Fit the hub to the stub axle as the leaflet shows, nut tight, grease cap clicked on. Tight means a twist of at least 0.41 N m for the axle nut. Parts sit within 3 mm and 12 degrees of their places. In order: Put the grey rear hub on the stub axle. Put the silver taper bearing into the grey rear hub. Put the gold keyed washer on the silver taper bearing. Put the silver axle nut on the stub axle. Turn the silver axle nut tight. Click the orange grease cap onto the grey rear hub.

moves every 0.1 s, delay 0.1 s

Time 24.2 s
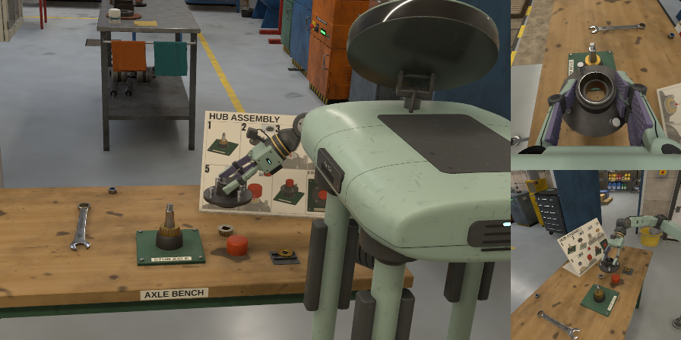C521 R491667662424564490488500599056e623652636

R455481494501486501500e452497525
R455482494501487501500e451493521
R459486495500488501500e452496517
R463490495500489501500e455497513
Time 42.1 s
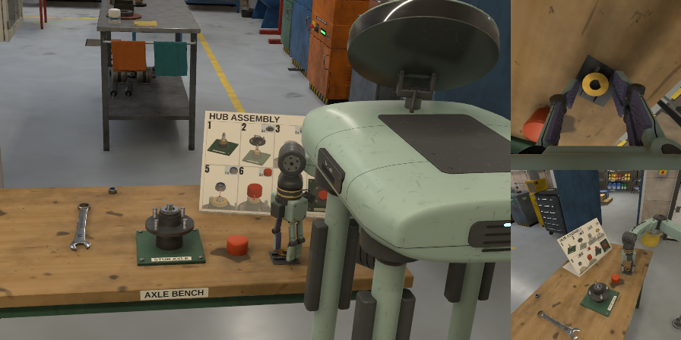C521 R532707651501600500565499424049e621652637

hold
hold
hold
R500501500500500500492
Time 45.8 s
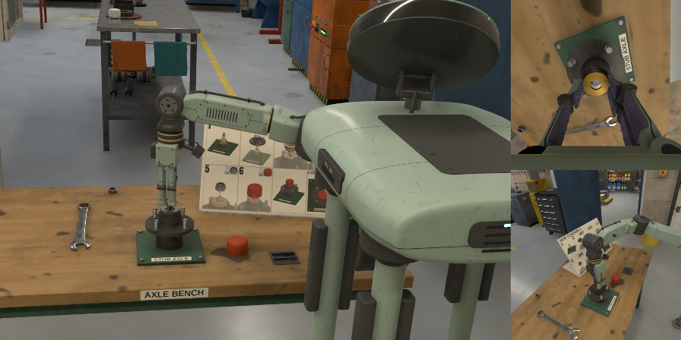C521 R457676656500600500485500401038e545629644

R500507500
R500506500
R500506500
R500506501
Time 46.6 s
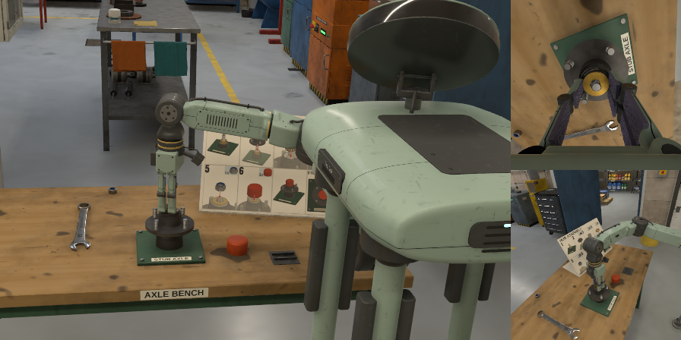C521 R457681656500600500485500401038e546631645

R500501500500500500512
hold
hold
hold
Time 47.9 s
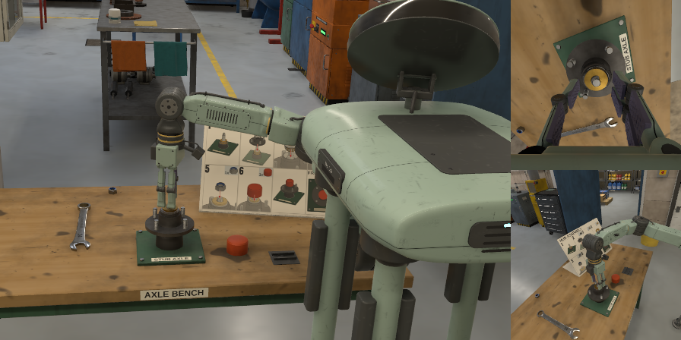C521 R457676656500600500485500401050e545630645

R500485500
R500493501
R500498500
Re500496499
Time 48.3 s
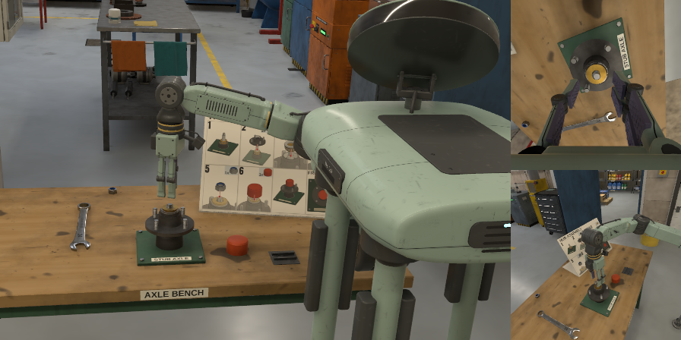C521 R457670657500600500485500401050e544627644

hold
hold
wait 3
R500500501
hold
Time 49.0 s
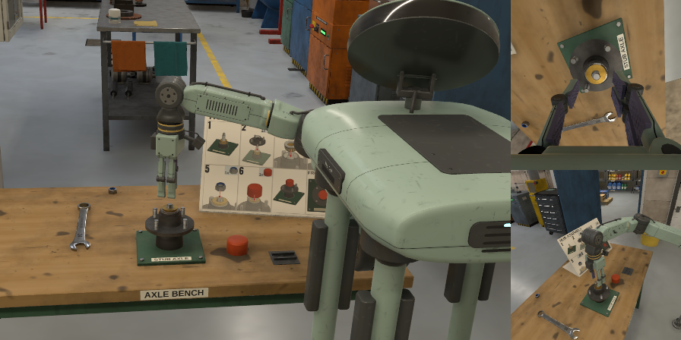C521 R457670656500600500485500401050e545626643

hold
hold
B503501500
B510505500
B521510500
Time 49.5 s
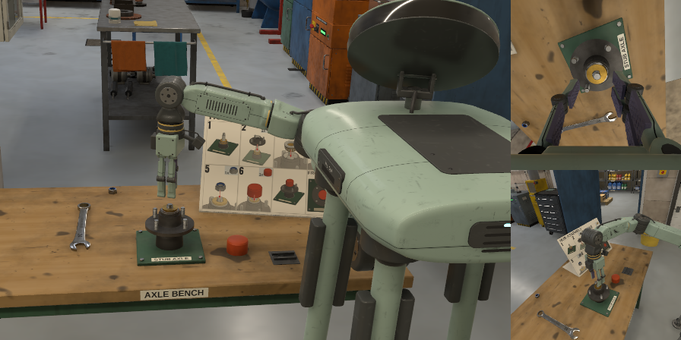C521 R456670657499600500485500401050e543626645

R499502501 B533515500
B543520500
B549523500
B555526500
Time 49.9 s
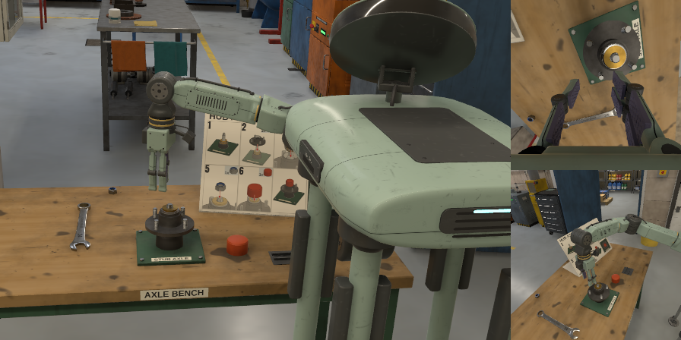C521 R446670671499600500485500401050e532626660

B558527500
B558527500
B556526501
B551524501
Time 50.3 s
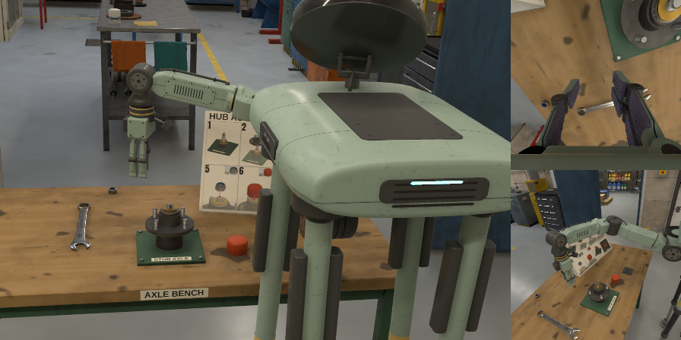C521 R432670690500600500485500401050e520626677

B546522500
B537518500
B527513500
B515507500
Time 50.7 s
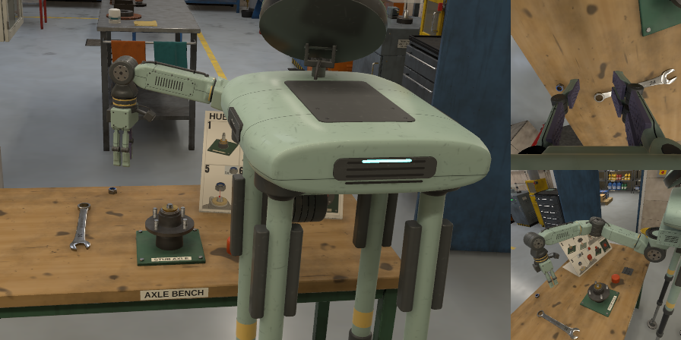C521 R418671708500600500485500401050e506626695

hold
hold
hold
hold
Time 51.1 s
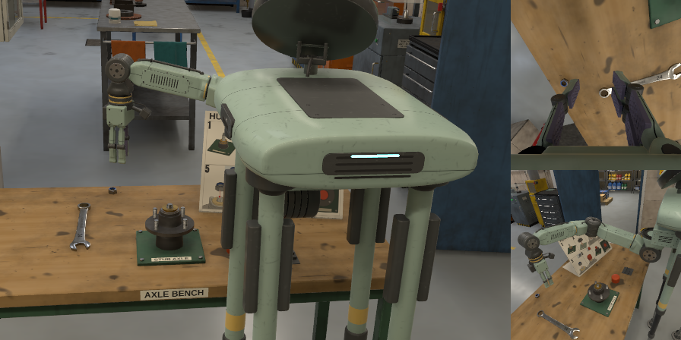C521 R416670711500600500485500401050e504626698

hold
hold
R499502503500496500500
R497507508500492500494
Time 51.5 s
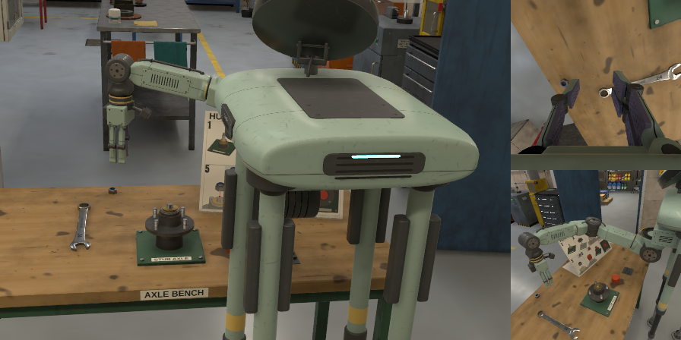C521 R416670711500600500485500401050e504626698

R493514515500485500500
R490521521500477500490
R487527526500471500500
R486530530500467500500e478518496
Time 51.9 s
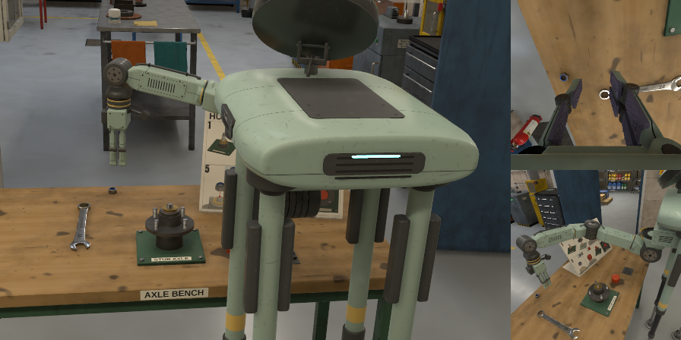C521 R413676717500600500507500400040e500631698

R485531531501466500500e476516493
R486531531501467500500e472519491
R487529529501469500500e471517488
R488524524501474501500
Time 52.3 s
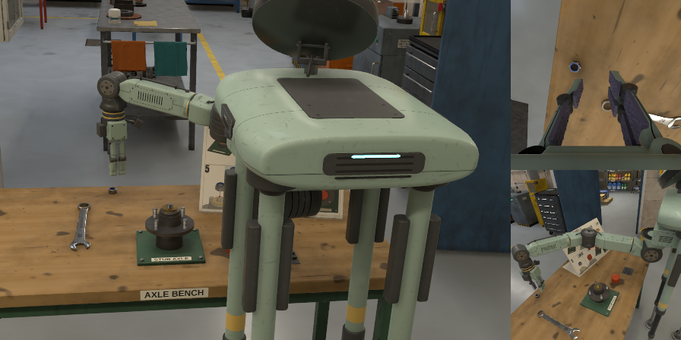C521 R407689730500600499554499416039e489639695

R491516517501481501500
R494509511501488500500
R497504505501495500500
hold
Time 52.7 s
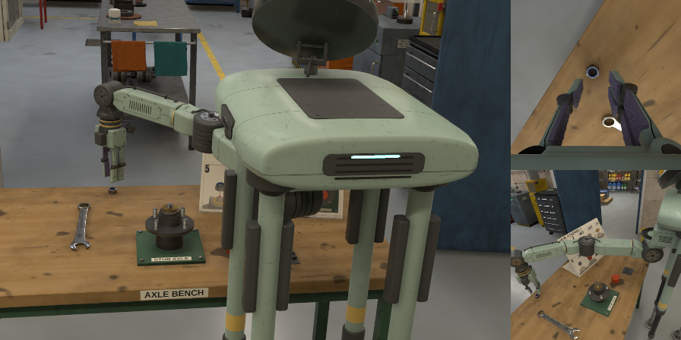C521 R403697738500600499576499435039e478644689

hold
hold
hold
hold
R500499500
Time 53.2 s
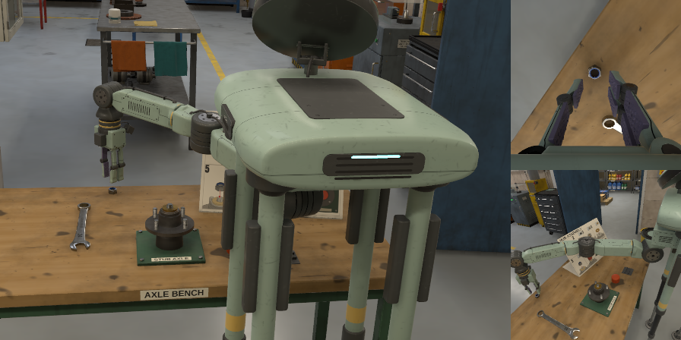C521 R402697738500600500577500436039e478644689

R500499499
hold
hold
hold
R501508502
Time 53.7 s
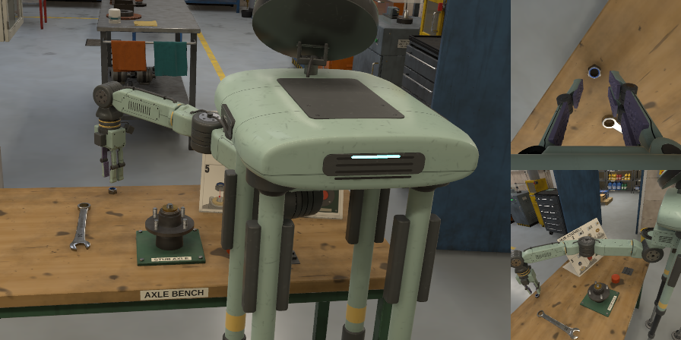C521 R402697738500600500577500436039e478644689

R502516504500501500500
R502522505
R501522503
R500518501
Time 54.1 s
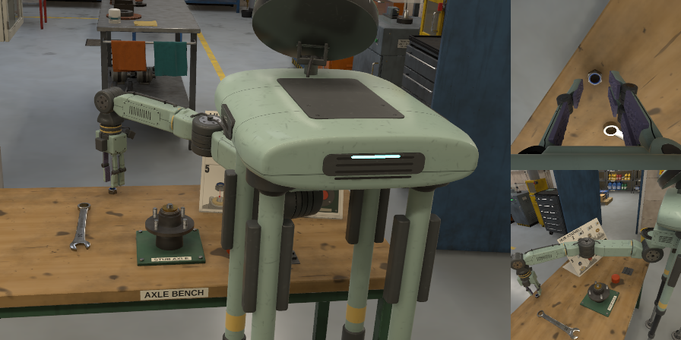C521 R403704739500600500576500435039e479648690

R500512501
R499506500
R499502500
R500500500
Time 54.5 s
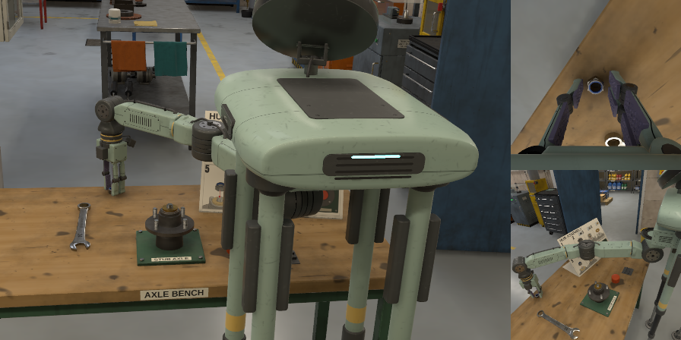C521 R403708739500600500576500435039e479650690

hold
hold
R500500500500500500474
hold
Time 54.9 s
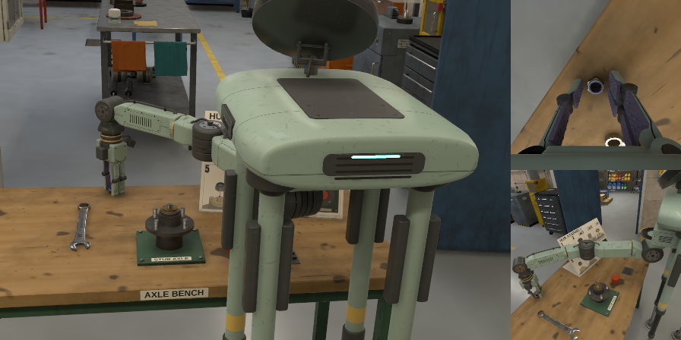C521 R403708739500600500576500435039e479650690

hold
hold
hold
hold
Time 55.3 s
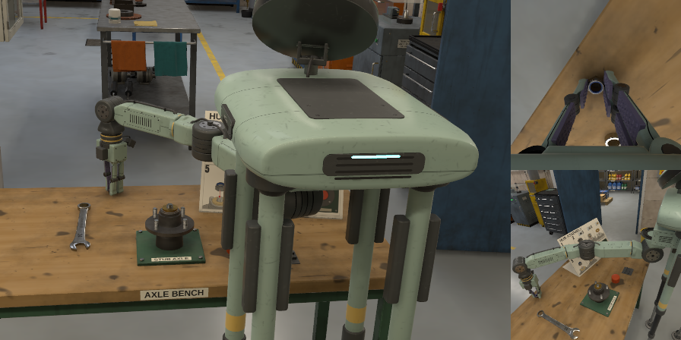C521 R403708739500600500576500435024e479650690

hold
hold
hold
hold
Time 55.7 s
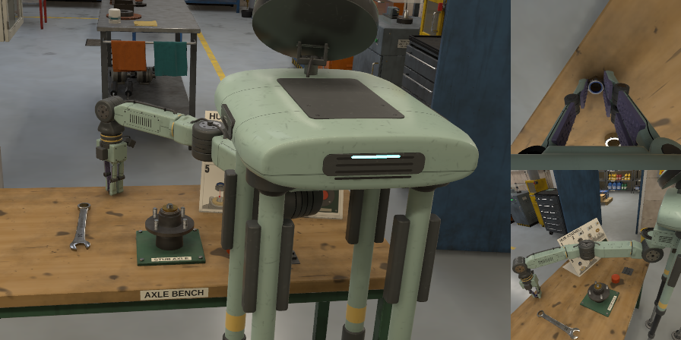C521 R403708739500600500576500435023e479650690

R499494499
R499486496500499500500
R497477488500495500500
R495471478500491500500e510482505
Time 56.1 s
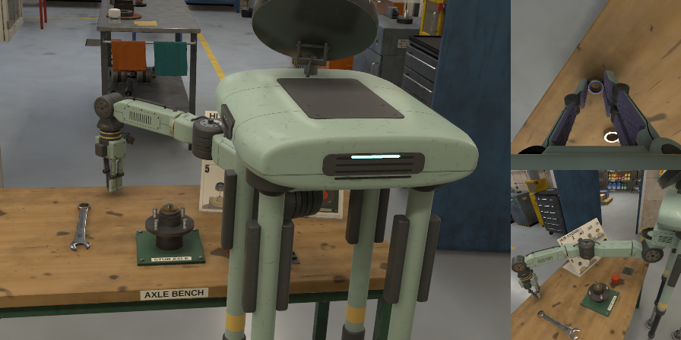C521 R403704738500600500577500436023e479649690

R490468465500486500500e511479504
R488467456500482500500
R486468449499479500500
R486469447499478500500
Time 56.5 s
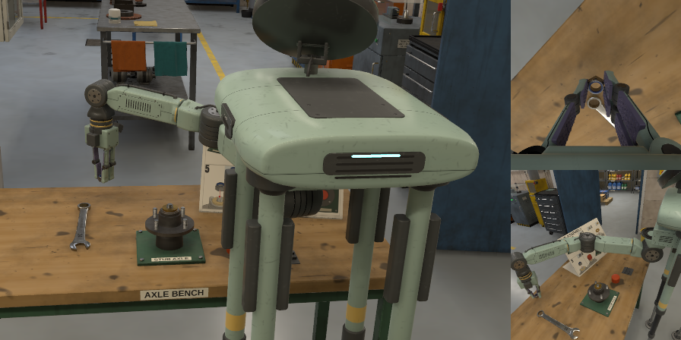C521 R398689719500600501591501459023e484639692

R485470445499477499500e494484492
R485470447499477499500e490482490
R487473452499479500500e489486490
R489477459500483500500e490489490
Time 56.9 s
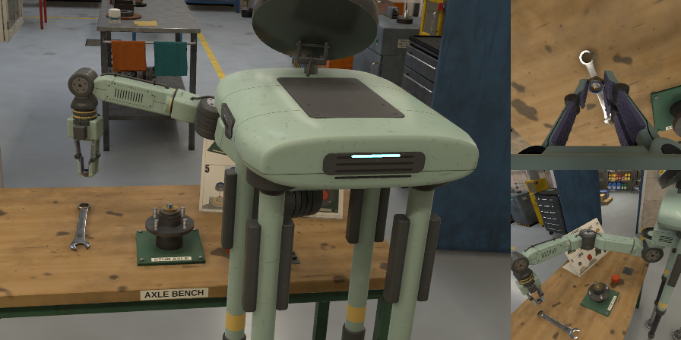C521 R393677699500600501599500488023e482634690

R492484471499488500500e491491491
R494490482499493500500e494495494
R498496493500497500500
R500499498500499500500
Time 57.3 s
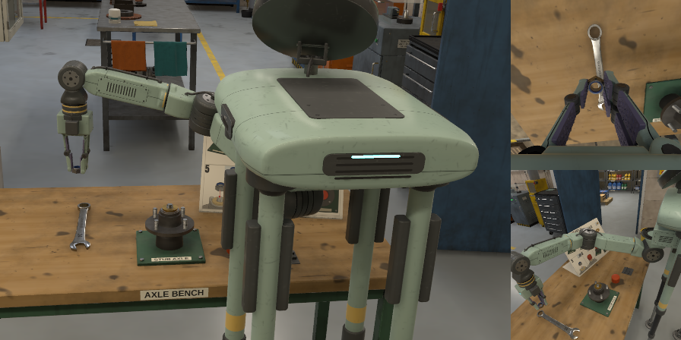C521 R390671688500600500600500504023e478630686

R500500500
hold
hold
B497497500
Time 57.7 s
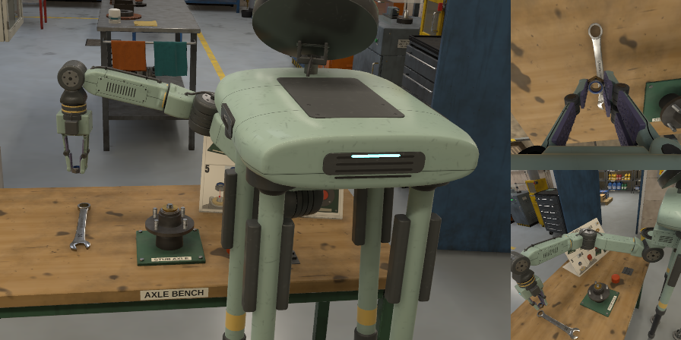C521 R390671688500600500600500504023e478630686

B493491500
B489485500
B486479500
B482474500
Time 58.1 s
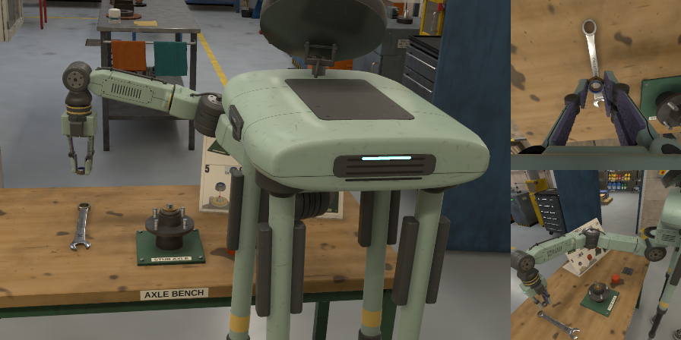C521 R395671685500600500600500504023e482630684

B478469500
B475465500
B473463500
B472461500
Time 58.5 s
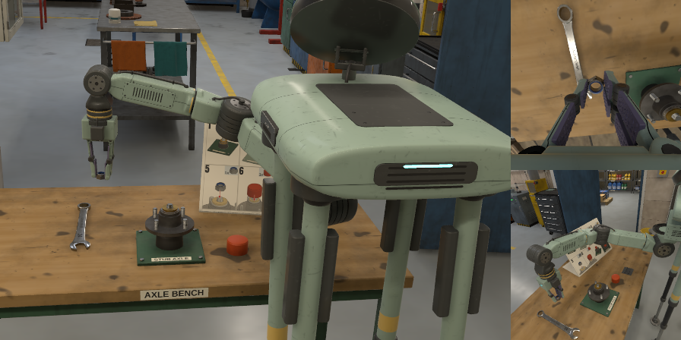C521 R411671678500600500600500504023e496630678

B472460500
B470457500
B470458500
B471460500
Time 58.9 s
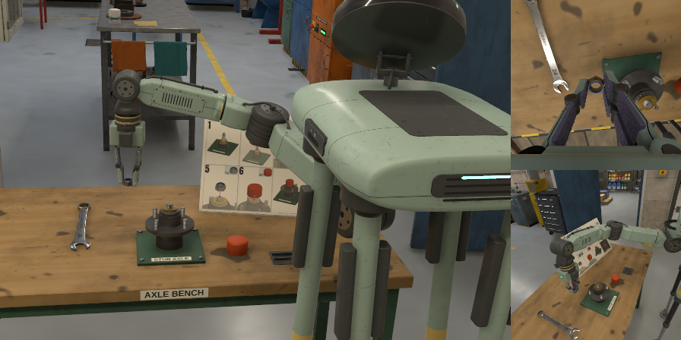C521 R431671670500600500600500504023e516630669

B474464500
B477467500
B479470500
B483475500
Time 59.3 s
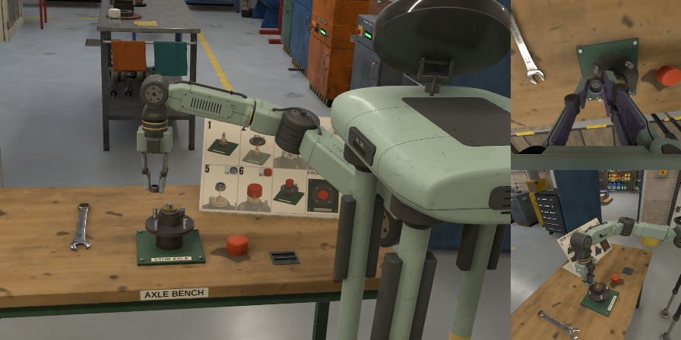C521 R448671662500600500600500504023e535630661

B487481500
B491487500
B494493500
hold
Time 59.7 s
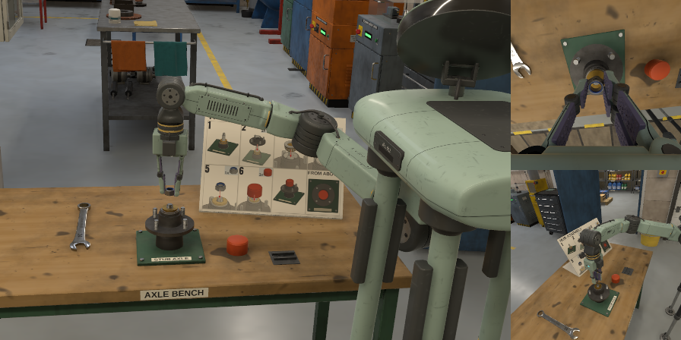C521 R457671658500600500600500504023e544630657

hold
hold
hold
hold
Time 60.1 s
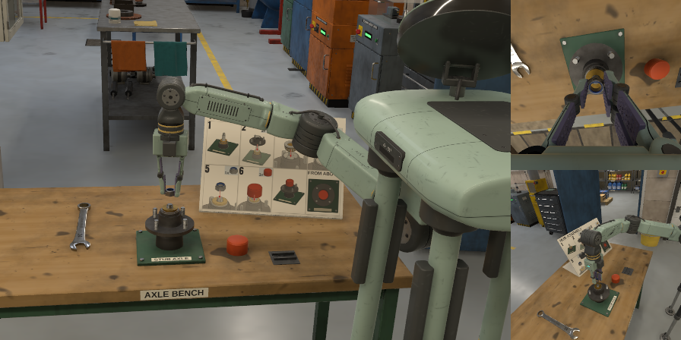C521 R457671658500600500600500504023e545630656

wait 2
R499500499
R499501498
R498504497
R498507497500499500500
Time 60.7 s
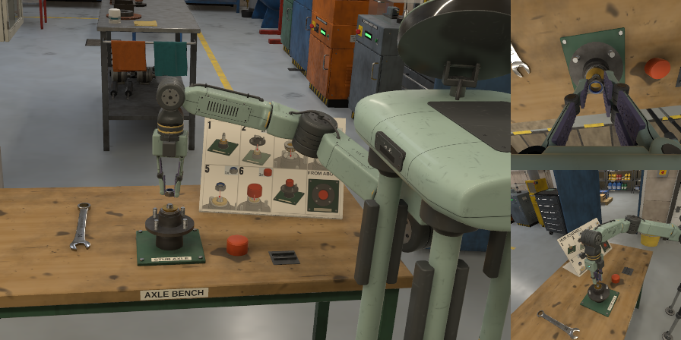C521 R456672657500600500600500504023e545630656

R498507497
R498505498
hold
R500500500
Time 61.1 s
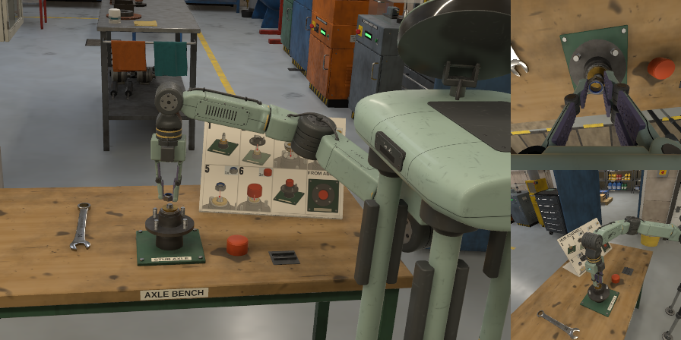C521 R456674656500600500600500505023e544632656

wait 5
R499501500
hold
hold
hold
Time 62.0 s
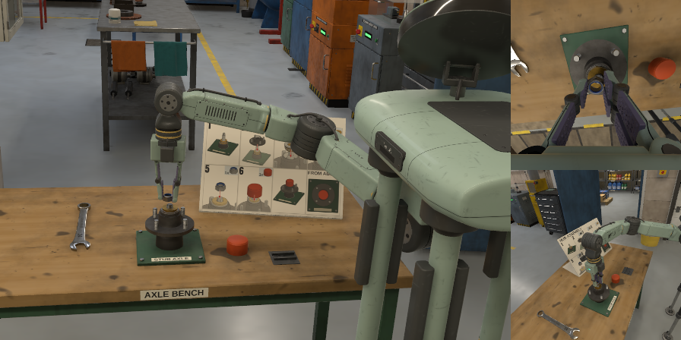C521 R455674656500600500600500505023e544632656

R503500501
R504500501
R503503501
R502505500
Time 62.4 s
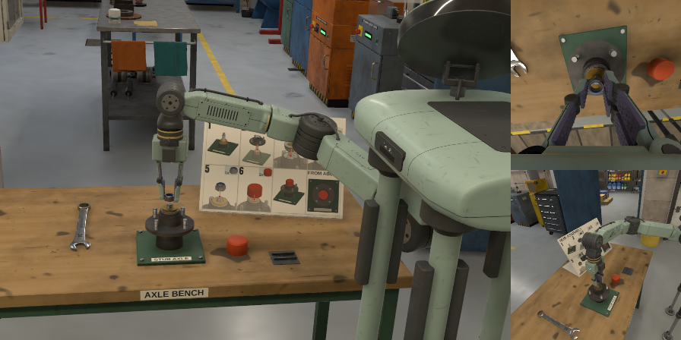C521 R456674657500600500600500505023e545632657

R501507500
R500507500
R500506500
R500505500
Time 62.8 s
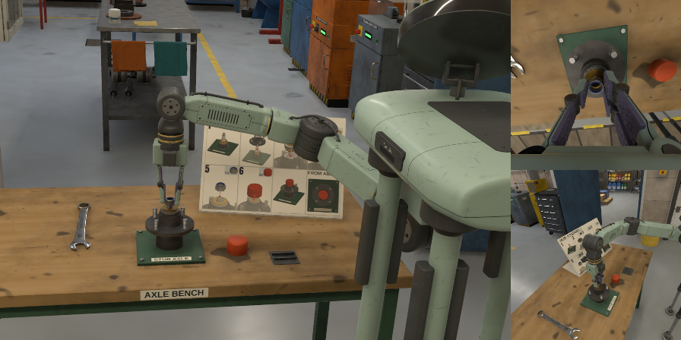C521 R457677657500600500600500505023e546633658

hold
hold
R501501500500523499500e500496499
R501501500500546499500
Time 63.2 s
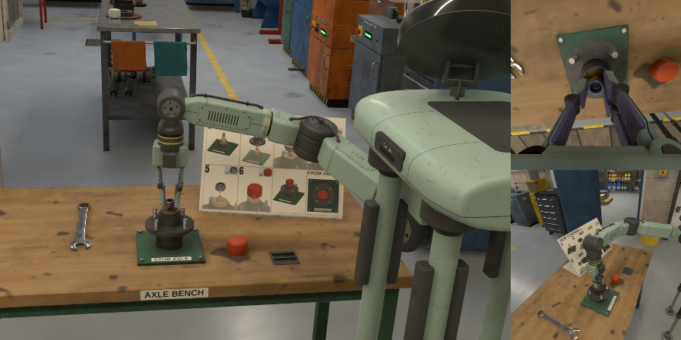C521 R457678656500600500600500500023e546634658

R500501500500555500500e500496499
R500501500500557500500
R500501501500556500500e500496499
R500501501500556500500
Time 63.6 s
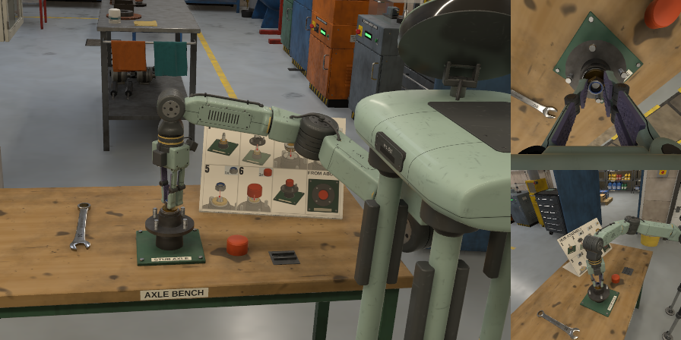C521 R457678656500600500569500428023e546632657

R500501501500556500500e500495499
R500501501500556500500
R500501501500557500500e501494499
R499501501500557500500
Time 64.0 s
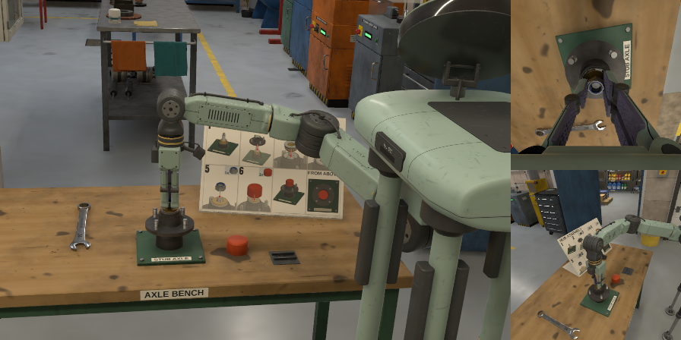C521 R457678656500600500493500400023e546630657

R499501502500557500500e500494498
R500501502501557500500
R500501502501557500500
R500501502501556500500e501493498
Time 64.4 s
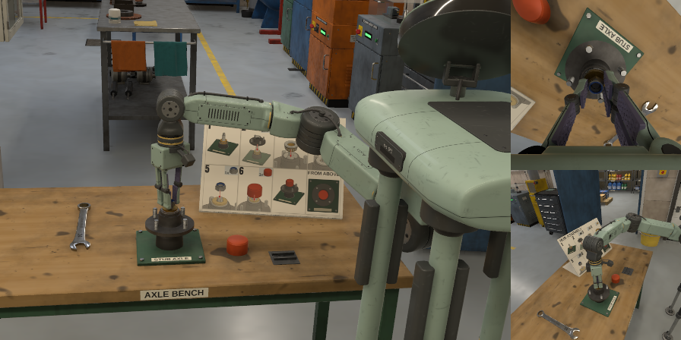C521 R457678656500600500421500439023e546628656

R500501502501556500500
R500501502501557500500e501494498
R500501503500556500500e501492497
R501501503501557500500
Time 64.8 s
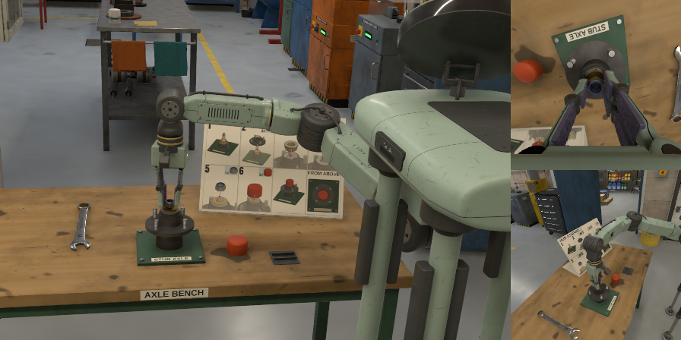C521 R457678656500600499404500529023e547625655

R501501502501555499500
R501501502501552499500e500492497
R501501502501535500500
R501501502500516500510
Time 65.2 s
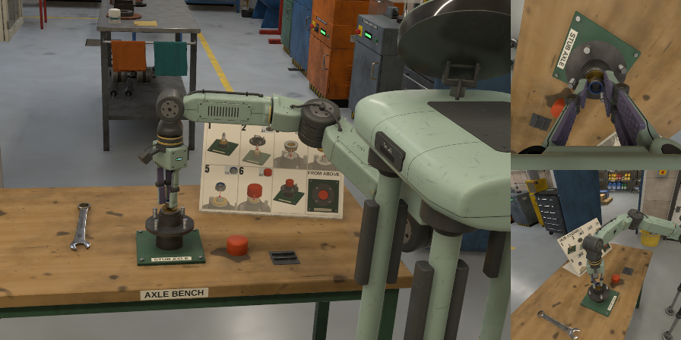C521 R456678656500600500443500582023e547623654

R502501502500506499509
R501501502501499500500
R500500500501478500500
R500499499500456500500e499504501
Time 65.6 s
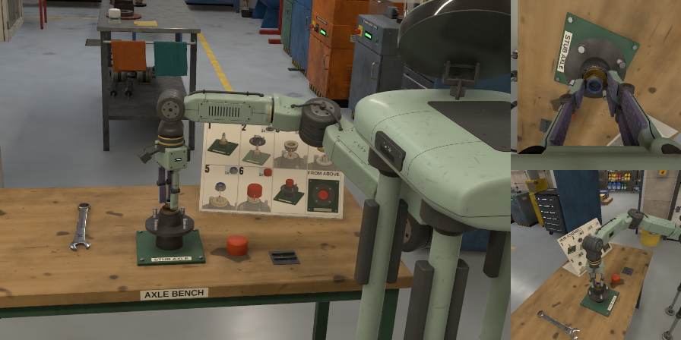C521 R457679657500600500439500579033e547623655

R500500500500445500500
R499499500500444500500e499506502
R500500500500444500500
R500500500500444500500e499506502
